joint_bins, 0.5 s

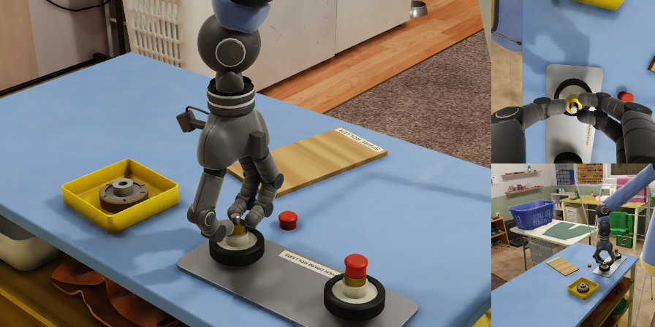R joints 76 49 -114 104 -58 -17 132, 632 -324 59, 0 0 -100, 98 17 0, 16, tips 0 -22 158, 15 17 160, -15 17 160. Torso joints 931. Base. Camera 21 -1044 654, 58 66 -47, 74 -67 -2

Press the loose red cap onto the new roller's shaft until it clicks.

134 130 132 132 119 132 132 64 128 120 128 128 140 128 128 141 128 128 128 128 128
